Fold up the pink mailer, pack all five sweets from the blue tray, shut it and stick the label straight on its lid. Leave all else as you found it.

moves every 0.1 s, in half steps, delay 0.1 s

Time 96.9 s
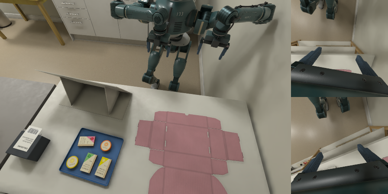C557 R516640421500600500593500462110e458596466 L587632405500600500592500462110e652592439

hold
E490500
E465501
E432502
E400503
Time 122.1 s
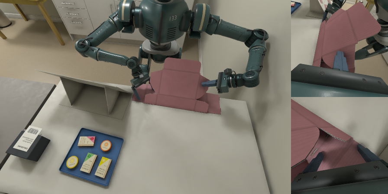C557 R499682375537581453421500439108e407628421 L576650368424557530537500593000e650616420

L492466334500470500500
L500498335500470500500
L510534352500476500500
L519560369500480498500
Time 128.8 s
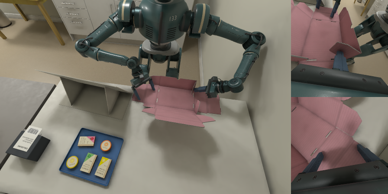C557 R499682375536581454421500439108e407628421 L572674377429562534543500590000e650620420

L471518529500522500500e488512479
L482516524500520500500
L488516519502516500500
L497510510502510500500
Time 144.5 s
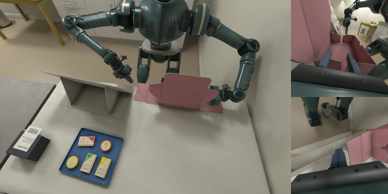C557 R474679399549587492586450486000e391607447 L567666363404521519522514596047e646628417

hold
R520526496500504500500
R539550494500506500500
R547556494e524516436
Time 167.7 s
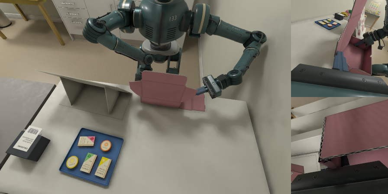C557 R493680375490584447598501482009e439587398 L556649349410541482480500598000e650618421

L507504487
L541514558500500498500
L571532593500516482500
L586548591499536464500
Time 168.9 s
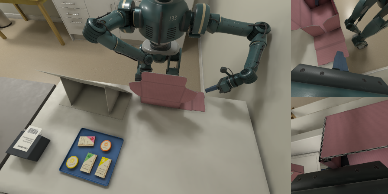C557 R493680375490584447598501482009e439587398 L589670372439578516563535569000e653611429

L540534518440576498500
L541532516442574496500
L535528515450566497500
L527522511460552498500
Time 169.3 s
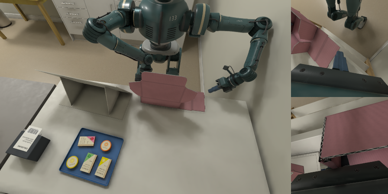C557 R493680375490584447598501482009e440587398 L597676376448585512585551508000e655606433

L515514508476530498500
L506506503490512499500
hold
hold
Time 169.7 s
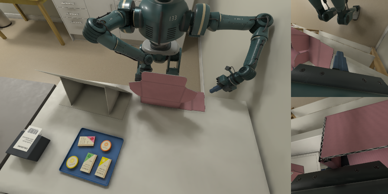C557 R493680375490584447598501482009e440587398 L600679377451586509585550484000e655603436

hold
hold
L498498500
L498498502
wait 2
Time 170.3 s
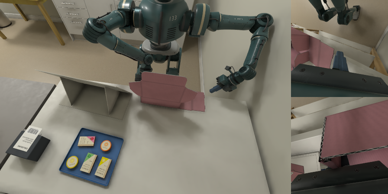C557 R493680375490584447598501482009e439587398 L600678377451587509585550484000e655603436

hold
L484526496
L471550493500502500500
L462556498
L464542503
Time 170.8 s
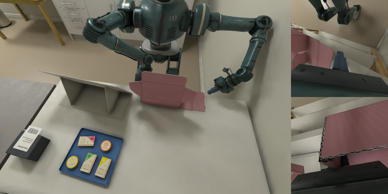C557 R493680375490584447598501482009e439587398 L597683377451586509585550484000e655607433

L471520505
L482500504
L488468501
L489446493
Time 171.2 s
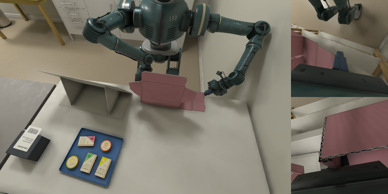C557 R493680375490584447598501482009e439587398 L591689378451586510585550484000e654610431

L483448466
L476462435
L472472415500500500500e474552433
L468468413498500496520
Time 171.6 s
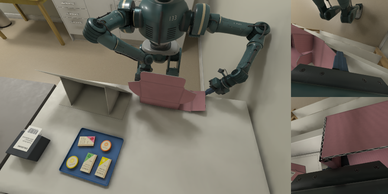C557 R492680375487585448598502478010e440587398 L589679371451587510585550484000e653613428

L462444440493498489500
L456420476488496483538
L438410502480492478500
L422418513472490477536
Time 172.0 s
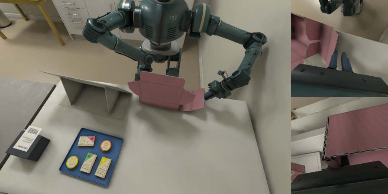C557 R492680375488585448598502480010e440587398 L581668359457590505589543483018e648618417

L412438514468490479500
L414456512468492481530
L423478511470494481500
L433494508469494483516
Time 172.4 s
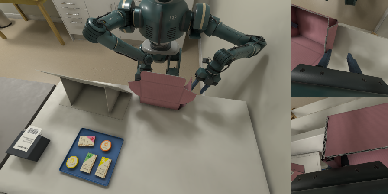C557 R492680375489584448598501481010e440587398 L565655362472595483595524481054e643619408

L443508507467494485500
L451518505465496487500
L455530504465498489500
L459540504469498491503
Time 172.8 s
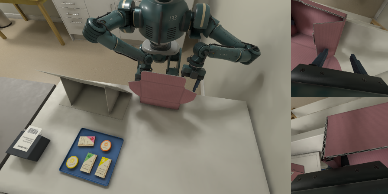C557 R493680375489584448598501482010e439587398 L552655363485590460598508481070e633624396

L470546503478498496500e469532485
L478546502486500497500e481526492
L484542500
L488538501498500500489
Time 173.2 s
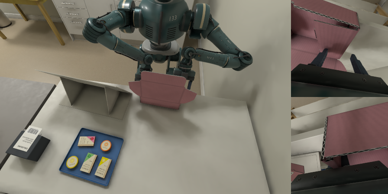C557 R493680375489584448598501482009e439587398 L546663364489582444598501482072e626630392

L496536500500500500500
L504538498502502500473
L512540497
L518538496500500498476
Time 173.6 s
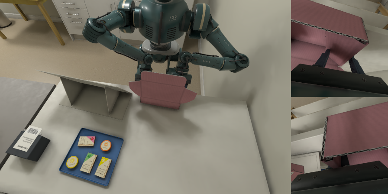C557 R493680375490584447598501482009e439587398 L544671365488582444598501481054e625634393

L518530496
L514522497500500498475
L514512497
L517506496502498498490
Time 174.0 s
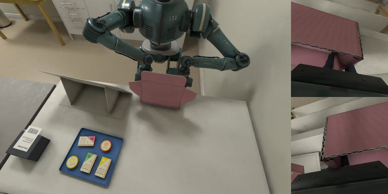C557 R493680375490585448598501482009e439587398 L547676364488582443598501480026e628635397

L517504496500498496490
L515502495501496494490
L513500495501496492490
L511500495501498494490
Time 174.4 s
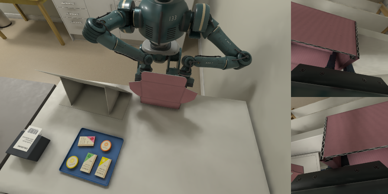C557 R493680375490585448598500482009e439587398 L548676364486581444598503480020e631634399

L509500495500498496491
L506502497500498496492
L504502496501498494493
L504502496501498494494
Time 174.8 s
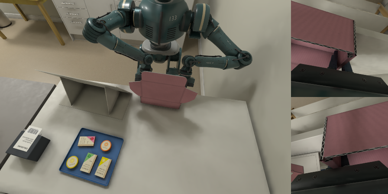C557 R493680375490585448598500482009e439587398 L549676364487582444598503480012e631634399

L504502496500498496494
L502502498500498498495
L502502498500498498495
hold
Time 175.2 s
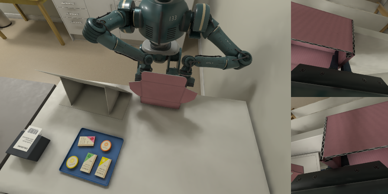C557 R493680375490585448598501482009e439587398 L549676364488582444598501480009e631634398

L500504498502498498507
L500514496
L498522496
L498524496500498500507
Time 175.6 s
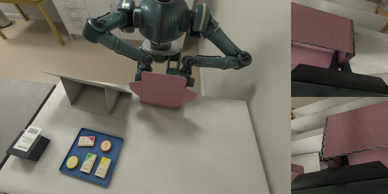C557 R493680375490585448598501482009e439587398 L549676364488582444598500480010e630634398

hold
R498504500496498502500
hold
hold
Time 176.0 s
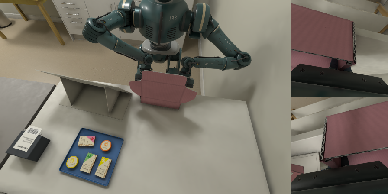C557 R493680375490585448598500482009e439587398 L549678363488582443598500480010e630635398

hold
L500508500502498500490
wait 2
L500510498
L500520498
L500530498
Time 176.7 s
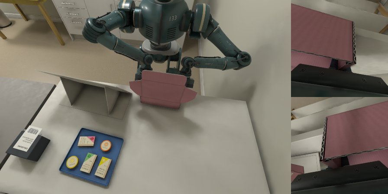C557 R493680375490585448598500482009e439587398 L549678363488582444598500480009e630635399

L500532498
R498504500
hold
hold
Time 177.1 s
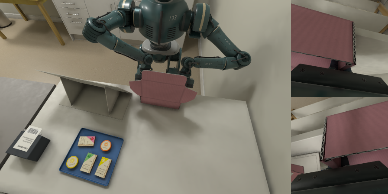C557 R493680375490585448598500482009e439587398 L549678363488581443598500480009e630635399

L500536498504498500507
L500542498e498508502
L500536496502496500507
hold
hold
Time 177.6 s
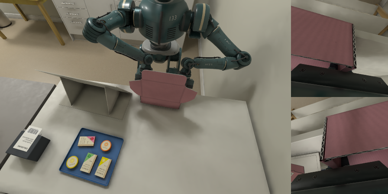C557 R493680375490585448598500481009e439587398 L549679364488583446598500480010e630635398

L501530494
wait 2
E508499
E528496
E549493
E558492
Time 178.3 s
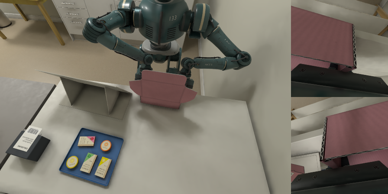C557 R493680375490585448598500481009e439587398 L549680364488583446598501480010e630635398

E545494
hold
hold
L500530494496498501500
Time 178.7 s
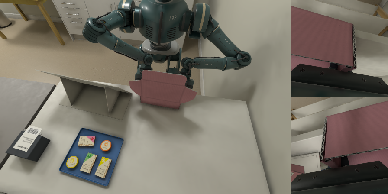C557 R493680375490585448598500481009e439587398 L549680364488583446598501480010e630635398

hold
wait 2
L499516497497498501490
R499504497497496503521 L500504500500500500500
L499502502
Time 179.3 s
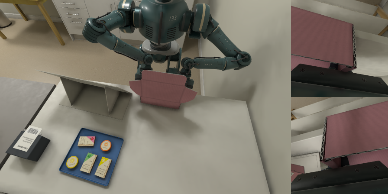C557 R493680375490585448598500481009e439587398 L549680364489583446598500480009e630635398

hold
hold
L498502499
hold
R499500502
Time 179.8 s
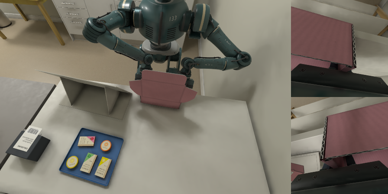C557 R493680375490584448598501483030e439587398 L549679364489583446598500480009e630635398

R502468520500500500500
R503428535507502498500
R491400537526504492500
R474394533545504482500e405428583
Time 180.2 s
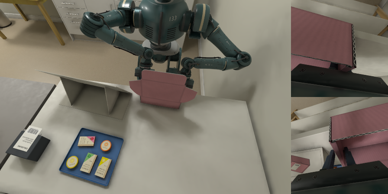C557 R493670380490587451598501482030e438582400 L549679364488583446598500480009e630635398

R449412531544500467500e367460612
R427432532534496457500e347508635
R409448536526494456500e347550652 L508502494
R403456536517496457500e371576660 L525500490
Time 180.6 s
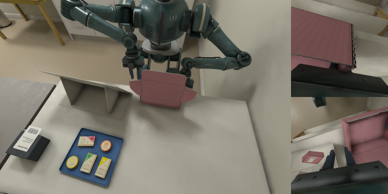C557 R480653386512597477597484480030e413574422 L549679364488584446598501480009e630634398

R398462536510498459500 L546502484
R390472535500504464500 L569502480
R380480534492508469500 L588502474500498500500
R372486533486510474500 L597502471
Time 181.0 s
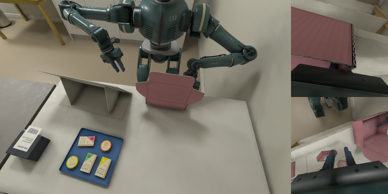C557 R458646393537591480589459479030e390592457 L560680361489584446598501480009e638630404

R365486533484512473500 L602502468
R365486535484512473500e529606623 L602502468497498501500
R367488536486512474500 L603502466
R388490530486510478500 L603502466
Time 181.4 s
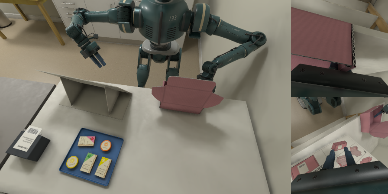C557 R431643400552579467577440477030e391616488 L580680355489584446598501482009e649619419

R409492523489510483500 L605502467
R449494514494506492500 L604502469
R480498503499502497500 L602502468498498499500
L605502467
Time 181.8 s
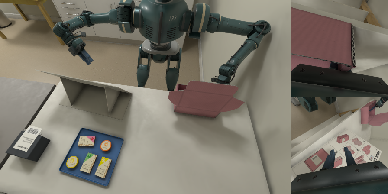C557 R416641405558571459569431477030e396624498 L601680349489584446598501482009e654610430

L605502467
L605502467
L600502468497498501500
L582502472
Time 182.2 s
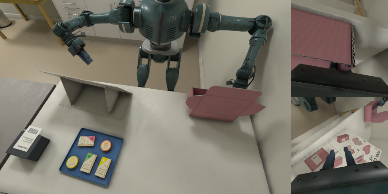C557 R415641404558571459569431477030e396624497 L623680342490584446599501483009e655605436

L560502479
L532502488
hold
L501502498
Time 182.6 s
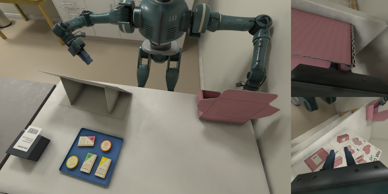C557 R415641404557571459569431477030e396624497 L633680339491584446599501484009e655605436

hold
L499502497497500501521
hold
hold
L498504499
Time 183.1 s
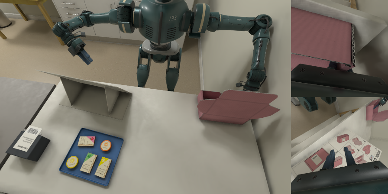C557 R415641404557571459569431477030e396624497 L633679339491583446599501484018e655605436

L498504499500502500500
hold
L499500502
L501476515
